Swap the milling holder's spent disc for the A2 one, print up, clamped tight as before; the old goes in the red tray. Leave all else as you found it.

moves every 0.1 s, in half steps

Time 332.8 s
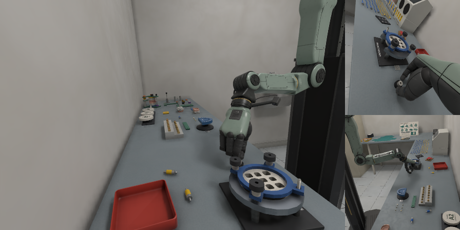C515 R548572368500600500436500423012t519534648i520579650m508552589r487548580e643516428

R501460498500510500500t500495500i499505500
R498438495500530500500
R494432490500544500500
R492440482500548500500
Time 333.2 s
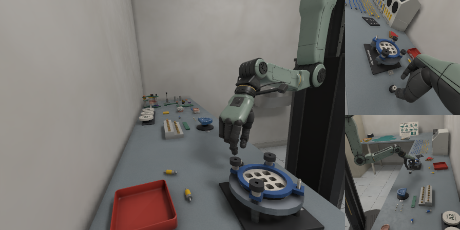C515 R547560367500600500422500438019t519529648i520583650m508553589r487548580e644516428

R489448475500550500500
R486456472500550500500
R481466464500552500500
R479476456501554498500
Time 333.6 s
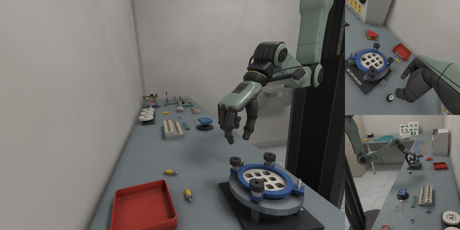C515 R544550361500600500404500473019t519529648i520583650m508553589r487548580e638515424

R477482451501556498500
R473492441500560500500
R467500436500562500500
R467506433500558500500
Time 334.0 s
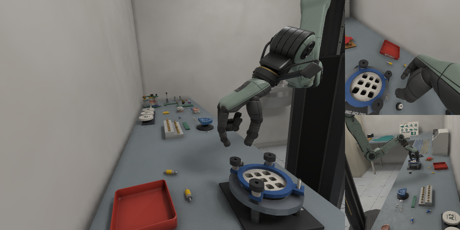C515 R538548348500600500402500518019t519529648i520583650m508553589r487548580e625512408

R468512434500550500500
R480520454500532500500
R494528483500512500500t500501500i500499500
R500522500t500504500i500495500
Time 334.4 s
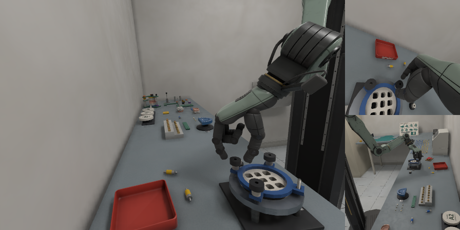C515 R534553338500600501410500543019t519530648i520583650m508553589r487548580e617507395

Rt501505500i501494500
R501500503i501494500
Rt500504500i501494500
R500502500i500494500
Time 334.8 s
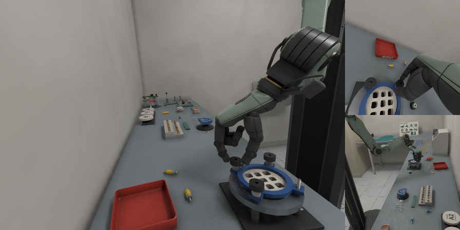C515 R534553339500600500409500542011t520534648i521577650m508552589r487548580e617507396

Rt500499500i500498499
Rt501503499i501495498m500500499r500500499
Rt501508498i501491497m500500496r500500496
Rt501511497i502489497
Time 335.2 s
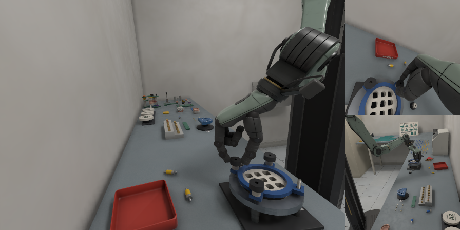C515 R534554339500600500409500542010t520535648i521575650m508553588r487548578e617507396

Ri501490497m500500496r500500496
R500500500500478500500i502490497m500500496r500500497
R500498500500450500500r500500497
R500498500500436500500m500500496r500500497
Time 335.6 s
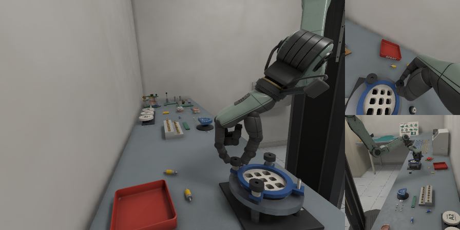C515 R534554339501600500403500525009t520536648i521575650m508553583r487548574e619509400

R500500500499432502500i501489497m500500496r500501497
R500500500497434501500
R500500500498436499500m500500497r500501497
R500500500500438500500m500500497r500501497
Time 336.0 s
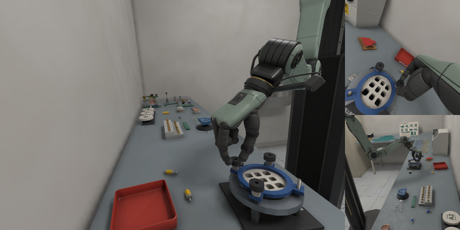C515 R533553339500600501403501474009t520536648i521575650m508553579r487549570e623512409

R500500500499440502500
R500498500498440499500m500501498r500502498
R500498500498442499500
R500500500498442499500
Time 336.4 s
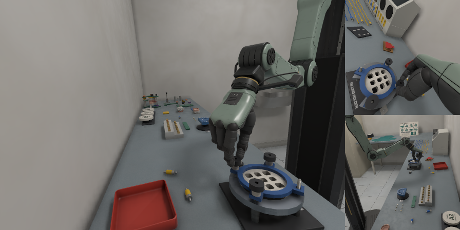C515 R533553339500600501425500434009t520536648i521575650m508554576r487551567e621512412

R499498502498460499500
R499494502498484499500
R502494501
hold
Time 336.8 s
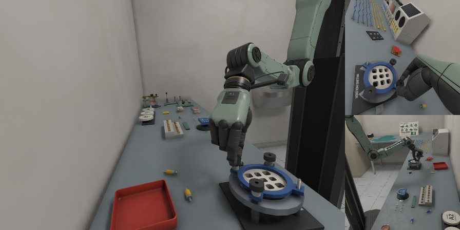C515 R533552339500600500439500421009t520536648i521575650m508554576r487552567e619511412

R500500500
hold
hold
R500490500
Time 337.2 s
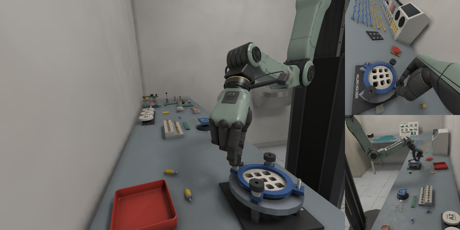C515 R533553339500600500438500421009t520536648i521575650m508554576r487552567e619511412

R500478500
R493474524
R485480556
R478490579
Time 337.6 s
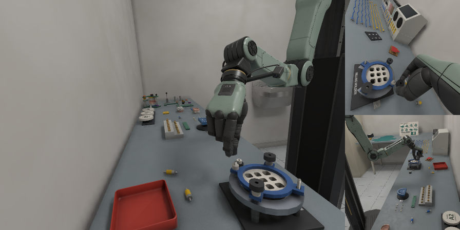C515 R532548344500600500438500421009t520536648i521575650m508554576r487552567e619512414

R472496594501502498500
R472500599
R472502599502502501500
R473516593
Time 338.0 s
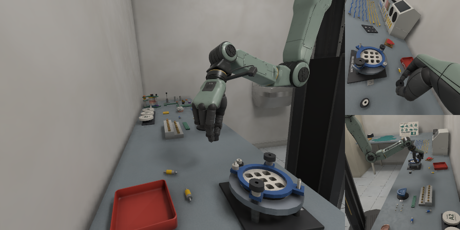C515 R526548366500600500437500422009t520536648i521575650m508554576r487552567e619513420

R474536586500502500500
R479562571
R486582549503502499500
R492584526
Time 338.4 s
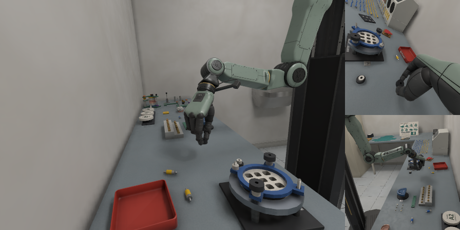C515 R521560382501600500436500423009t520536648i521575650m508554576r487552567e620513424

R497572510502502501500
R501554503
R502540501t500509498i501490497
R500522500t500504499i501496499
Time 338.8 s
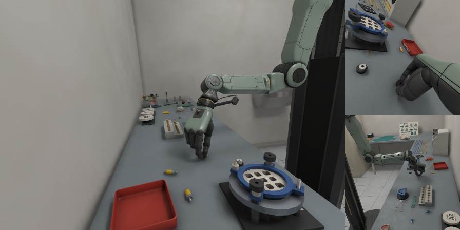C515 R521573383501600500436501423009t520536648i521575650m508554576r487552567e621513424

R500508500t500499500i500501500
hold
Rt500499500
Ri500501500
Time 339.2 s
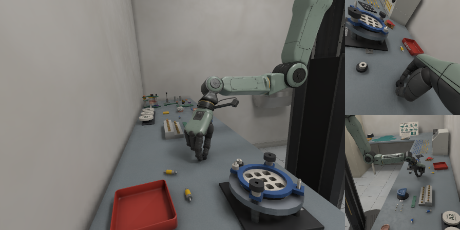C515 R521574383500600500436500423012t520534648i521577650m508554576r487552567e621513424

Rt500498500i499502500
Rt500494500i499507500m500500502r500499502
Rr500498506
Rm500499508r500497508
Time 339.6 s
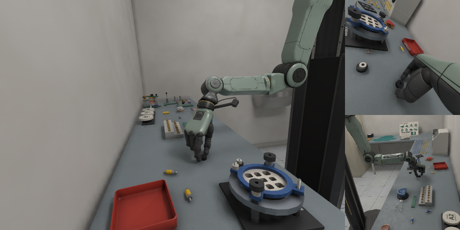C515 R521574383500600500436500423021t519529648i520583650m508554578r487550571e621513424

Rm500500507r500498508
R500498500m500500504r500499506
Rt500500501m500500503r500500504
R500498500m500500503
hold
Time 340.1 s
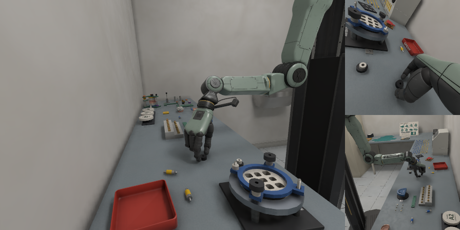C515 R521574383500600500436500423021t519528649i520584650m508553585r487548579e621513424

Rm500500503r500500501
Rm500500503
hold
R500490500m500500502
R501476498
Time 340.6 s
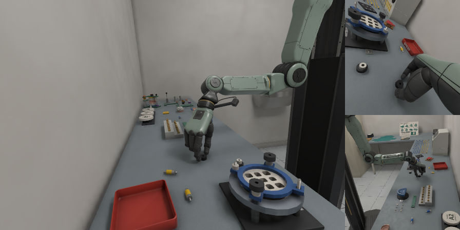C515 R521573383500600500436500423021t519528649i520584650m508553589r487548580e621513424

R502456497
R503436495
R505422482
R508416465t500502500i500499500
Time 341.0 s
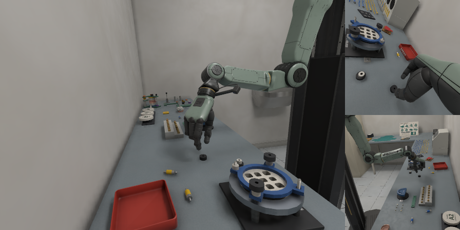C515 R521560382500600500436500423021t519528649i520584650m508553589r487548580e621513424

R515430442t500505500i500496500
R521452422t500506500i500495500
R525474411i500495500
R526490405t500504499i500496499r500500499
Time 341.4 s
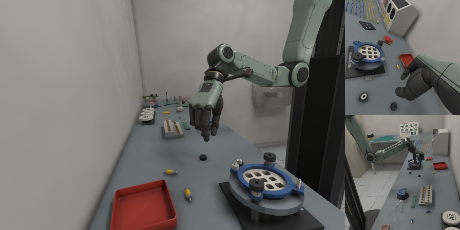C515 R526548366500600501436501423013t520534649i520580650m508553589r487548580e620513419

R527500403t500500499i500499500r499500500
R528504406i500499500r500500501
R526508414t500499500r500500501
R521514427
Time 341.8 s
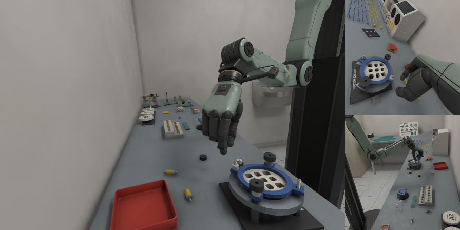C515 R532549345500600501436501423012t519534648i520578650m508553589r486548580e619512413

R513524452
R505530482
R500528500
R500526504
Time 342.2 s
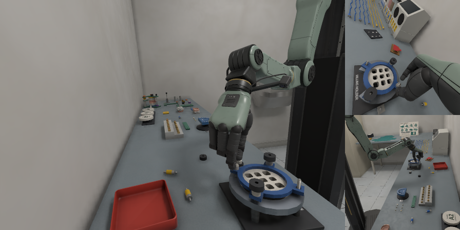C515 R533555338500600501436501423012t520534648i520578650m508553589r486548580e619511412

R501518503
hold
hold
Rt500501500i500498500
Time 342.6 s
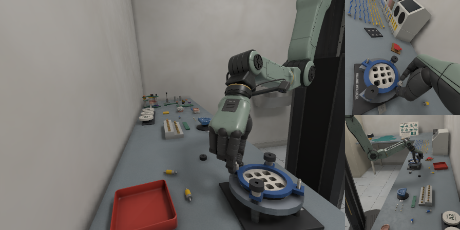C515 R533557339500600500436500423012t520534648i520578650m508553589r486548580e620512412

R500500500t500504500i501495500
hold
Rt500503500i501495500
Rt500503500i500495500
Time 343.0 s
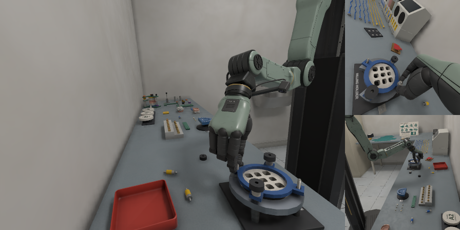C515 R533557339500600500436500423005t520538648i522573650m508553589r486548580e620512412

Rt500503500i500495500
Rt500501500i499500500
Rt500502499i501497498r500500499
Rt500506498i501493497m500500497r500500497
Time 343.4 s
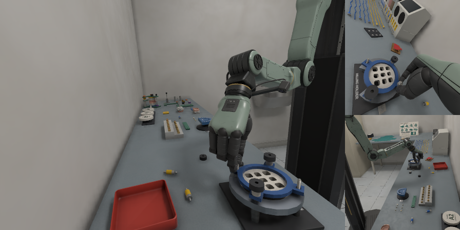C515 R533557339500600500436500423004t520539648i521571650m508553589r486548580e620512412

Rt501509498i502490497m500500496r500500496
hold
Rt502508498m500500496r500500496
Rt502508498m500500496
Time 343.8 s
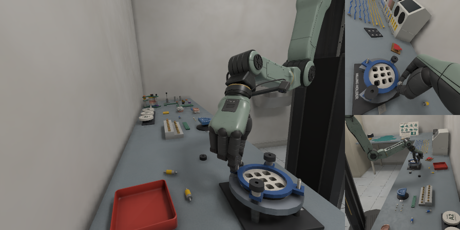C515 R533557339500600500436500423002t519540648i522570650m508553584r486548575e620512412

Rm500500496r500500497
Rm500500496r500501497
R500496500
R500484500m500500496r500501497
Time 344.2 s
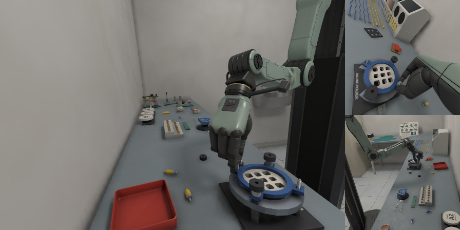C515 R533557339500600500436500423002t519540648i522570650m508553580r486549571e620512412

R500470500
R500462500m500501497r500501497
R497462510
R489472540
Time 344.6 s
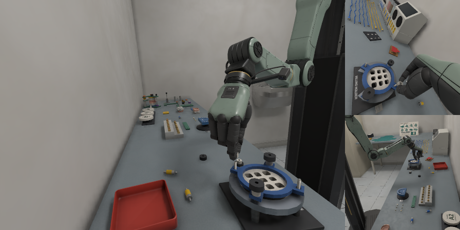C515 R533549340500600500436500423002t519540648i522570650m508554576r486550568e619511412

R480482569t503508498m500500499r500501499
R475492589
R473496597
R473500597
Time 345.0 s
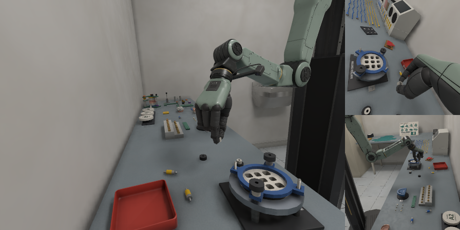C515 R527547360500600500436500423003t520540648i522570650m508554576r486551568e619512417

R473506593
R474522591
R477542581
R482566561
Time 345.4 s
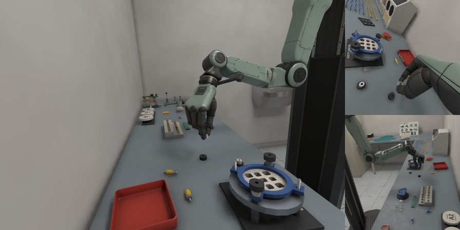C515 R522554379500600500436500423003t520540648i522570650m508554576r486551568e620513423

R487580539
R494576519
R498562508
R501546503
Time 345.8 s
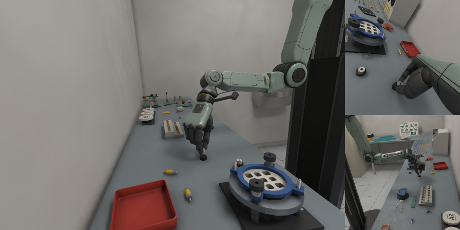C515 R521569384501600500436501423003t520540648i522570650m508554576r486551568e620513424

R502530501t501506498i500495498
R501514498t500501500i500499500
Rt500499500i500501500
R500500500
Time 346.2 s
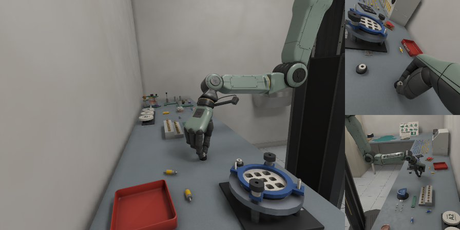C515 R521572383500600500436500423005t519539649i522571650m508554576r486551568e621513424

Rt500499500i500501500
hold
Rt501496500i500504500
Ri500505500
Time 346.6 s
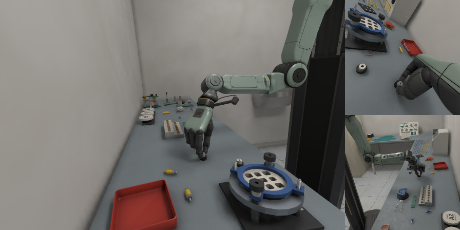C515 R521572384500600500436500423008t520536649i522573650m508554576r486551568e621513424

Rt500497500i499505500m500500502r500499502
Rr500498506
Rm500498509r500499506
Rm500499506r500499507
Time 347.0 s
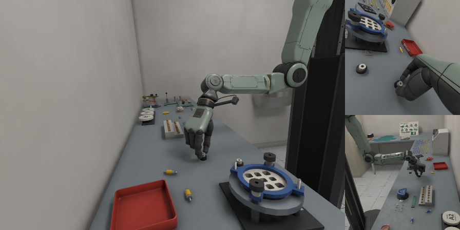C515 R521572383500600500436500423011t520534648i521577650m508552581r486550573e621513424

Rr500499506
Ri500501500m500500503r500499505
hold
R500496500t500498500i499503500
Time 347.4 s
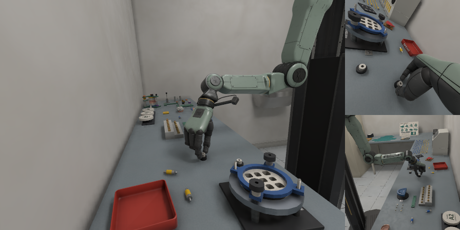C515 R521572383500600500436500423012t520534649i521579650m508552585r486549579e621513424

R500484500t500495500i499505500m500500503r500500501
R501466498500506500500t500495500
R503438495500522500500m500500503
R510424490500536500500m500500502
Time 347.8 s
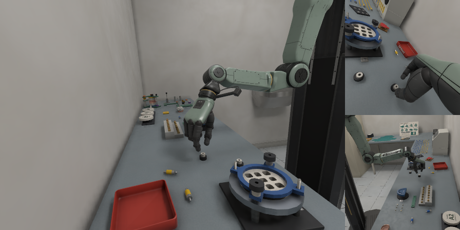C515 R521562383500600500427500431019t519529648i520583650m508552588r486549580e623513424

R519430479500544500500
R527440469500548500500
R528448463500548500500
R533468459501548498500
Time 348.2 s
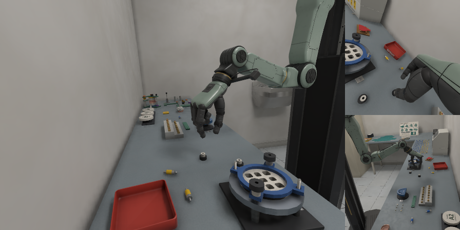C515 R527549376500600500408500462019t520529648i520583650m508552589r486549580e630515423

R535486455501548498500
R537492454500548500500
R538494453500548500500
R539498451500550500500
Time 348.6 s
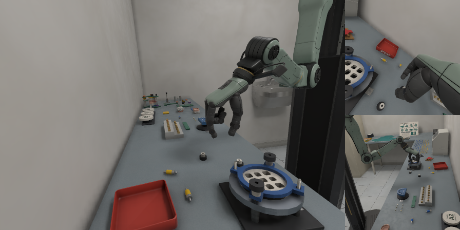C515 R535547366500600500400500499019t520529648i520583650m508552589r486549580e632515420

R540500449500552500500
R541500447500554500500
R547502441501556498500
R553502434499558497500
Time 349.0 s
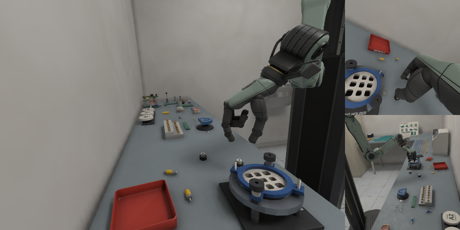C515 R546548353499600500409499540019t520529648i520583650m508552589r486549580e629513411

R557504431499556497500
R554512432501548498500
R539522451501532498500
R517530478
